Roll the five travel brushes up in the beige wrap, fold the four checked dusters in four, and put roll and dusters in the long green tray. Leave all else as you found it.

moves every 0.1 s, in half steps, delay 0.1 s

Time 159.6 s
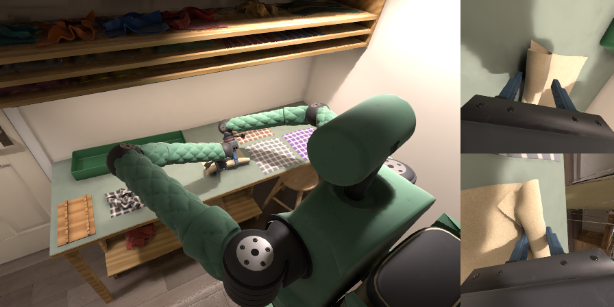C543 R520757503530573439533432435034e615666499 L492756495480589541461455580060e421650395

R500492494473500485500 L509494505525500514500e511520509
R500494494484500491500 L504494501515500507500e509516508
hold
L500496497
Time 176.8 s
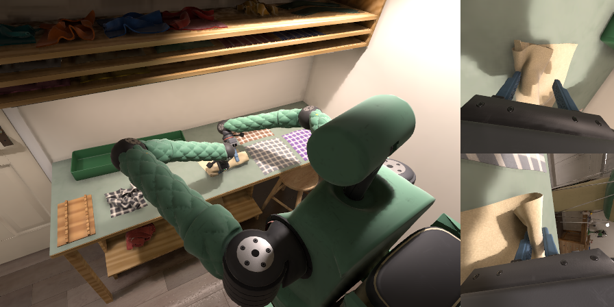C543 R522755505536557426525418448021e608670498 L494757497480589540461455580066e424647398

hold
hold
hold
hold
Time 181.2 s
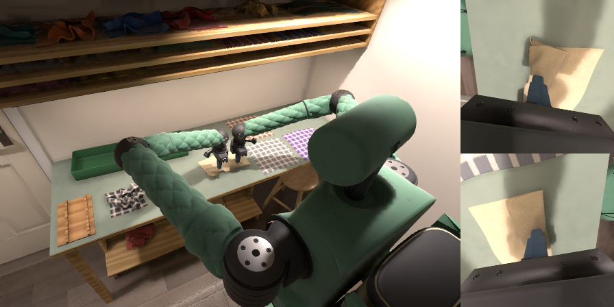C543 R523754504500600500544500410000e639649501 L497754491500600500456500590000e426647400

R503512490 L502512491
R502514491 L504512493
R501512493 L504512493e511516509
R501510493 L501510493e509512508
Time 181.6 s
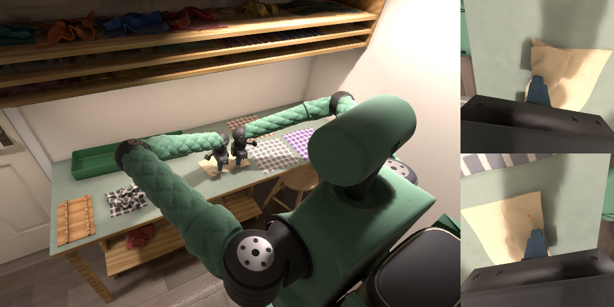C543 R524757503500600500544500410000e640651500 L498757490500600500456500590000e426649400

L500512494
R498510499
hold
hold
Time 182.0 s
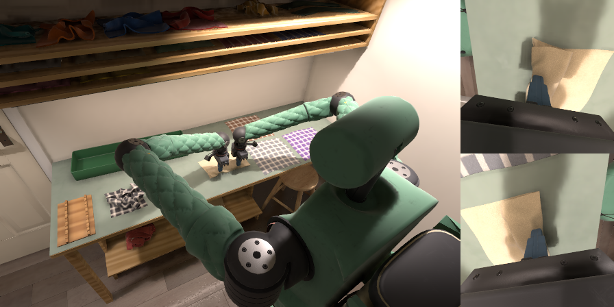C543 R524757502500600500544500410000e640651500 L499757489500600500456499590000e426648400

R495510506e480504502 L495512506
R491510513e477504502 L491512513
R489510519e476516500 L489512519
R486512522e476518500 L487512521
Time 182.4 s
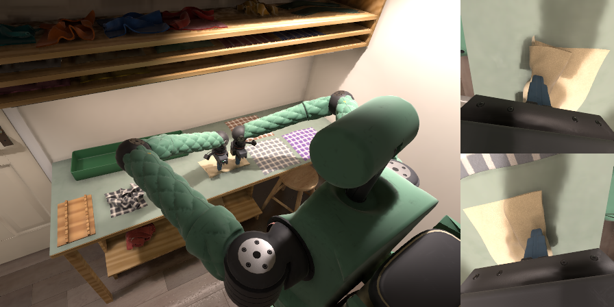C543 R522757505500600501544501410000e638650501 L497757492500600501456499590000e427649400

R486506525e476514500 L486506522
R488492524e477504502 L485494524
R487494521 L486494522
R487494521 L486496522
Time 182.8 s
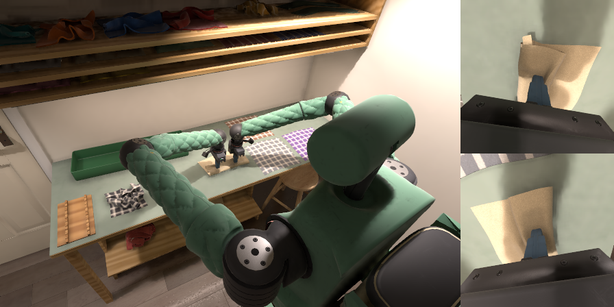C543 R520759511500600500544500410000e635651501 L494759498500600500456500590000e429650402

R487496521 L489496519
R491498516 L490500515
R495500509 L495498509
R497500503
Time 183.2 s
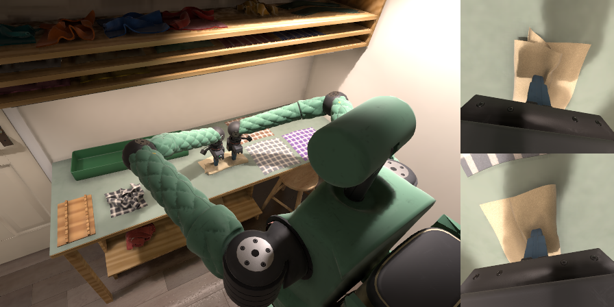C543 R517758515500600500544500410000e633651501 L492759502500600499456500590000e431652404

hold
hold
hold
hold
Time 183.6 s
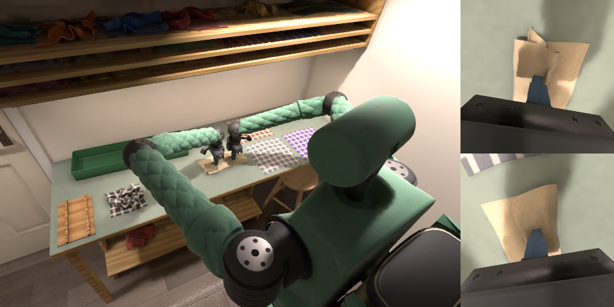C543 R517758515500600500544500410000e633651501 L492759503500600500456500590000e431652404

hold
hold
hold
R500490497 L500490497
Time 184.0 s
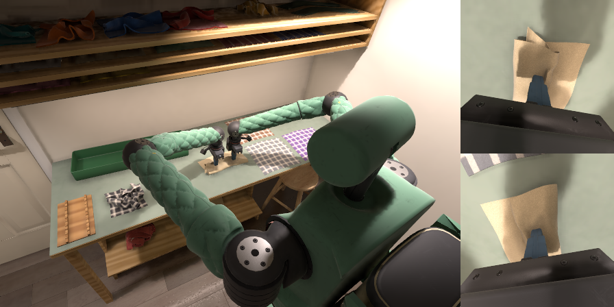C543 R517758515500600500544500410000e633652501 L492759503500600500456500590000e431652404

R500482497 L500482497
R500478497 L500478497e508498507
R502478494 L501480493
R509482484 L507482482
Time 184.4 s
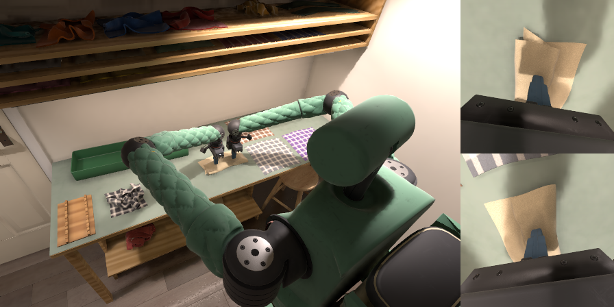C543 R517755515500600500544500410000e633650501 L492756502500600500456500590000e430650403

R513486472 L512484474
R515488468 L515486470
R512490471 L515490470
R507494482 L508494481
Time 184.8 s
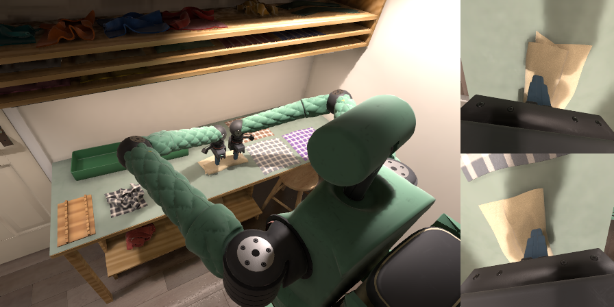C543 R520753510500600500544500410000e637649501 L494753498500600500456500590000e428647402

R502496491
hold
hold
R500498500500500500521 L498498499500500500521
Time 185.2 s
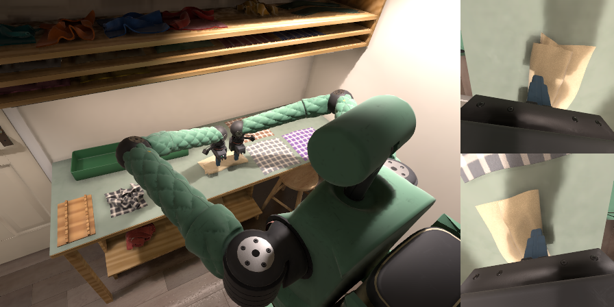C543 R521753508500600500544500410000e638649501 L495753496500600500456500590000e427647401

R499496502500500500540 L497496500500500500540
R497496503500500500540 L496496502501500498540
R499498504500500500540 L493498502501500498540
R498498506500500500533 L492500503500500500523e511510509
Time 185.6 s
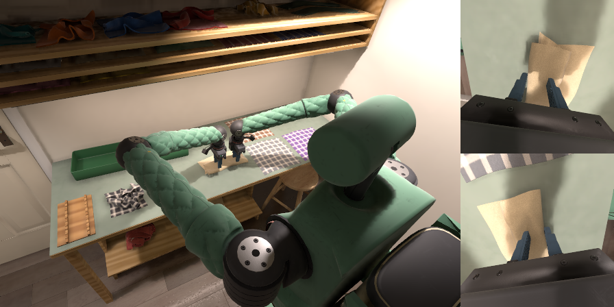C543 R520753509500600500544500410040e638649501 L495753497500600500456500590050e427647401

R498498506500500500535 L495498503500500500524
R498498506e480502502 L496496505
R498498506501500498521e477502502 L495498506500500500521
R496496507 L495498506
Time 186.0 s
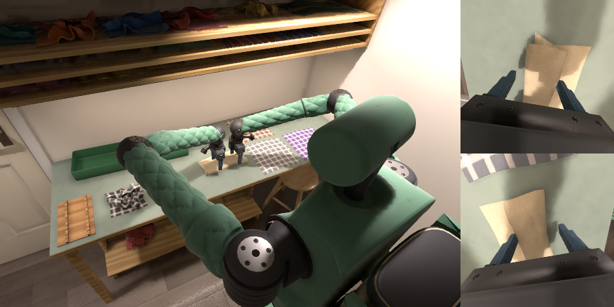C543 R520753511500600500544500410094e637648501 L493753498500600500456500590094e428647401

R495498506 L495500506
R493510508 L493510508
R493522508 L493522508
R496526505 L496526505
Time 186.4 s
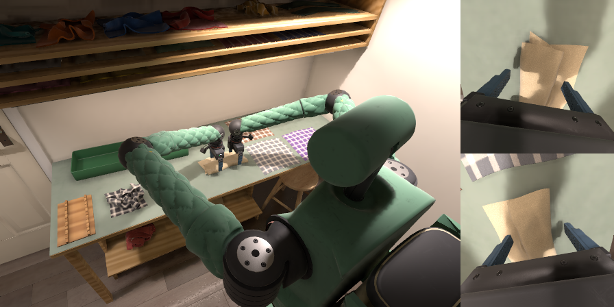C543 R519755513500600500544500410104e635649501 L492755500500600500456501590104e429648402

R498524499 L499524502502500501500
R500522497502500501500 L500522497e515522510
R500516497 L501516496
R501508498 L501508496
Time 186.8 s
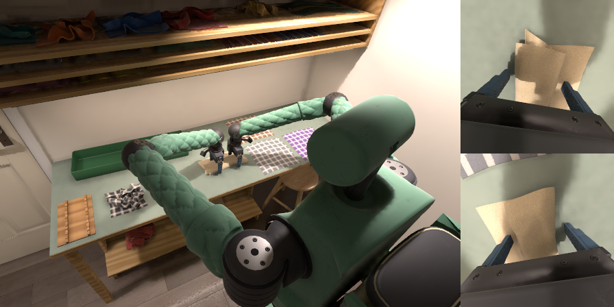C543 R519761514500600500544500410104e634652501 L492761501500600500456500590104e430652403

hold
L498496499
hold
hold
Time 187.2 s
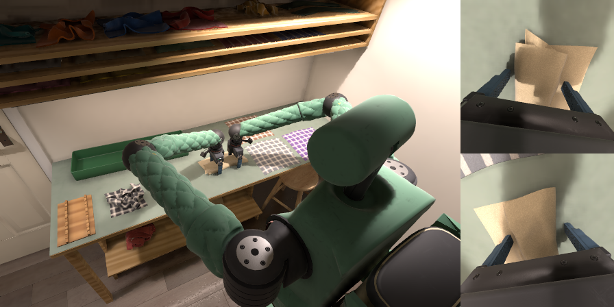C543 R519762514500600500544500410104e634653501 L492762501500600500456500590104e430653403

hold
R501496493500500500497 L502498494502500501497
R503496490500500500494 L503498490502500501494
R505496488 L503496487
R505496485500500500497 L505496485501500498497
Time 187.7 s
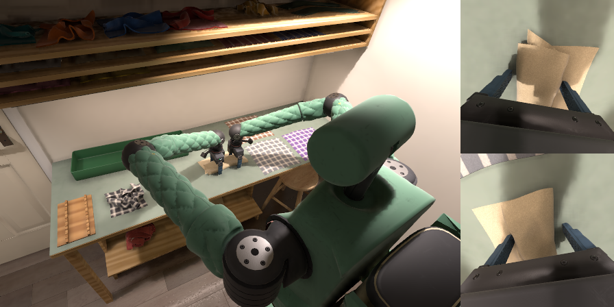C543 R519762513500600500544500410098e634653501 L492762500499600501456499590098e430652403

R506498484 L507496485
R506498484500500500497 L506498487500500500497
R506496487 L506498487
R505496488500500500494 L506498487500500500494
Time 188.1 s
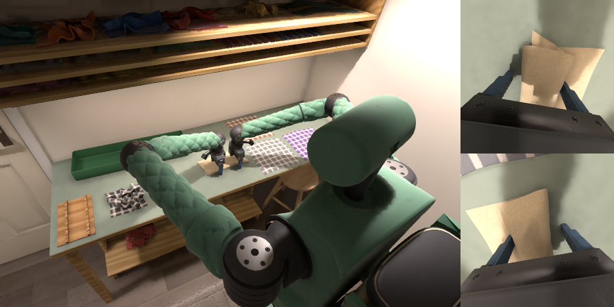C543 R520762510500600500544500410092e636653501 L494762497500600501456499590092e429652402

R503498490 L505496488
R502498489501500498494 L502496489500500500494
R503496490e489500501 L501496490
R503496490500500500494 L502498491500500500494
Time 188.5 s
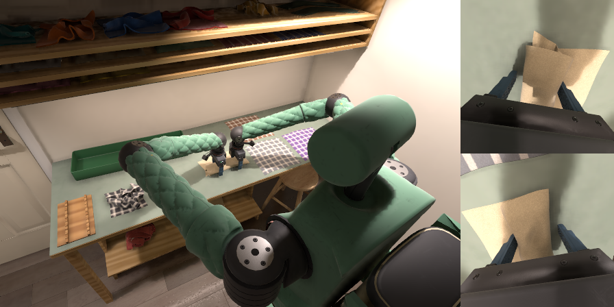C543 R521762508500600500544500410080e636653501 L495762495499600501456499590080e428652401

R505496491 L503498490
R505498491500500500494 L503498490500500500494
L502496494
R501498493 L501496496
